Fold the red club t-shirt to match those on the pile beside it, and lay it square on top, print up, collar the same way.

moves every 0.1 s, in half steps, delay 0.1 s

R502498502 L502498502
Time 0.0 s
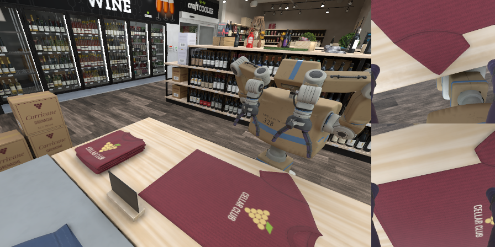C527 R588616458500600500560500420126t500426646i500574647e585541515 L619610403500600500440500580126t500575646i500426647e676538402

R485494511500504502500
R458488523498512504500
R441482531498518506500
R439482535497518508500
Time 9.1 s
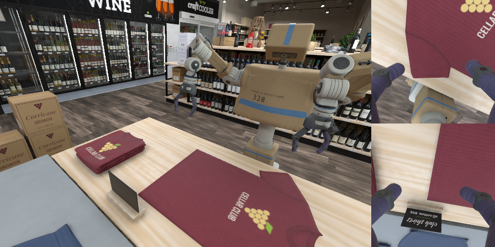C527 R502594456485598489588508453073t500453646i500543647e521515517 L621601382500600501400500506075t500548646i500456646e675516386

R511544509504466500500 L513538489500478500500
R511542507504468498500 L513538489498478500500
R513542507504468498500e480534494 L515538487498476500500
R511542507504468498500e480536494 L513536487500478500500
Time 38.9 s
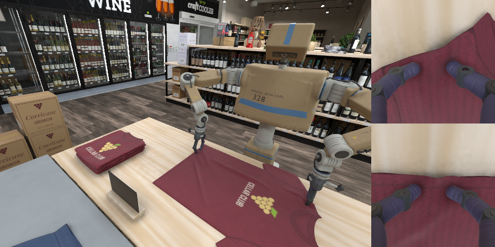C527 R527670481500600500562500578028t500478646i500523646e507567519 L648670385500600500437500422030t500524646i500477646e688567371

Rt500506500i500495500 Lt500496500i500504500
Rt500506500i500495500 Lt500496500i500504500
Rt500506500i500495500 Lt500496500i500504500
Rt500506500i500495500 Lt500496500
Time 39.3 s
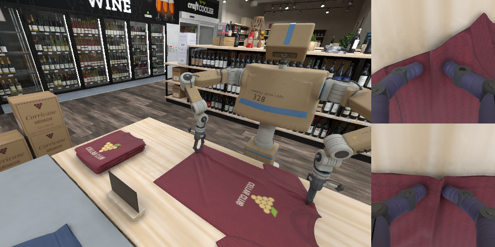C527 R527670481500600500562500578018t500484646i500518646e507567519 L648670385500600500437500422023t500520646i500481646e688567371

Rt500506500i500495500 Lt500496501i500504501
Rt500506500i500495500 Lt500496501i500498501
Rt500506500i500495500 Lt500496500
Rt500506500i500495500 Lt500494500
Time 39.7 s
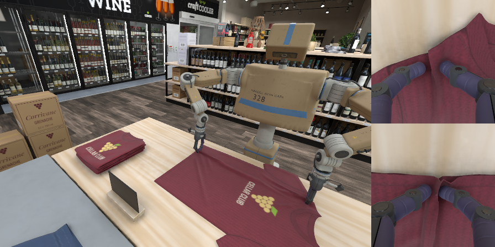C527 R527670481500600500562500578007t500490646i500514647e507567519 L647670385500600500437500422017t500516646i500483647e688567371

Rt500501500i500495500 Lt500494500
Ri500494500 Lt500495500
Ri500494499 Lt500495500
Rt500502499i500497499 Lt500495500
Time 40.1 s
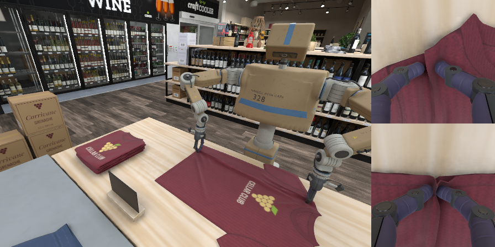C527 R528670481500600500562500578002t500492647i500511647e507567519 L647670385500600500437500422012t500510646i500482646e688567371

Rt500514494i500481491 L504502502t500495500
Rt500524487i500467480 Lt500495500
Rt500529481i500460471 Lt500495500
Lt500494497i500509497
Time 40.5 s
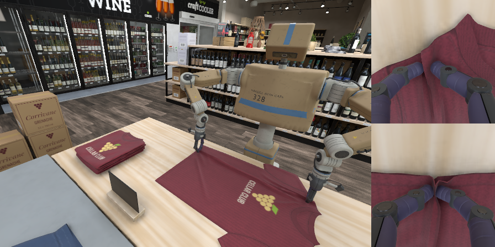C527 R527670481500600500562500578000t500493646i500509646e507567519 L647670385500600500437500422007t500504646i500481647e688567371

Lt500484491i500526489
Lt500476483i500539478
Lt500475482i500540476
hold
L502502502
hold
R502504504 Li500538477
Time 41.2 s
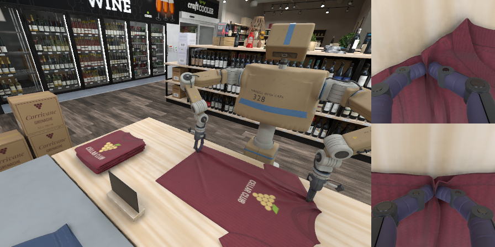C527 R528670481500600500562500578000t500494646i500509646e507567519 L648670385500600500437500422000t500501645i500485645e688567371

hold
R502502504
hold
Ri500461472 L502502502
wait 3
R502504502
hold
R502502504
hold
hold
R502496502 L502496500
R500490502 L502488500
R500484502 L500484500
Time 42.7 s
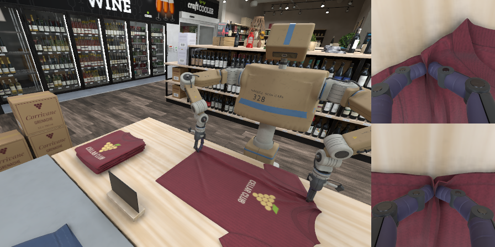C527 R527669481500600500562500578000t500494646i500509646e507567519 L648670385500600500437500422000t500501645i500485645e688567371

R500480502 L500480500
R500480500 L500480498
R500480500 L498478496
R496476496 L497474494
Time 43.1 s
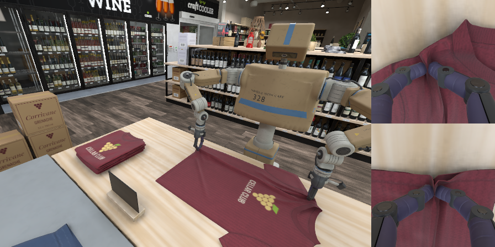C527 R527666481500600500563500578000t500494646i500509646e506565519 L647666385500600500437500422000t500501645i500485645e688565371

R493470491 L495472494
R493468491 L495470492
R495470492 L495470492
R493470491 L493468491
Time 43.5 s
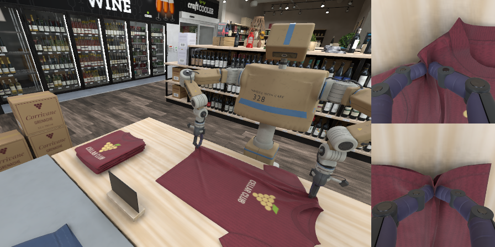C527 R525660479500600500563500578000t500494646i500509646e506561520 L646660383500600500437500422000t500501645i500485645e689560371

R493470491 L493468489
R493468491 L493470489
R493468489 L495470492
R493470491 L495468492
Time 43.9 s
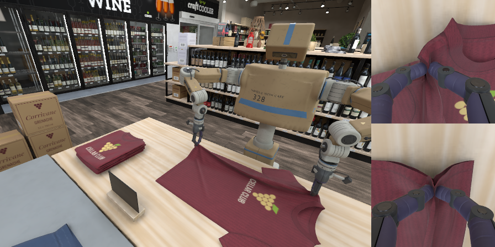C527 R524654477500600500562500578000t500494646i500509646e506558520 L644654380500600500437500422000t500501645i500485645e689557371

R495472492 L495470492
R498482496 L496482496
hold
hold
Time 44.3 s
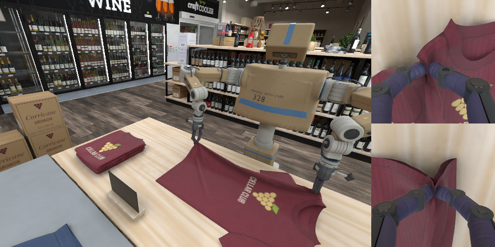C527 R522650475500600500563500578000t500494646i500509646e506556519 L643650379500600500437500422000t500501645i500485645e689554371

hold
hold
hold
L504498502
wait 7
R494482496498500500500 L495484494
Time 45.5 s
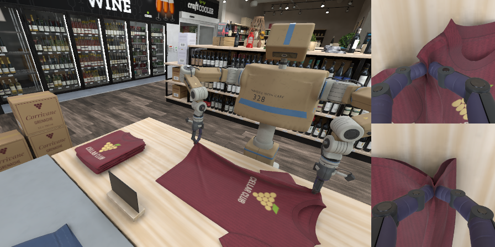C527 R523650475500600501562500578000t500494646i500509646e506555519 L643650379500600500437500422000t500501645i500485645e689554371

R487468487 L489470485498500502500
R485464483 L487462483
R485464483500500502500 L487462483
R487464485498500502500e505474490 L487464483498500502500
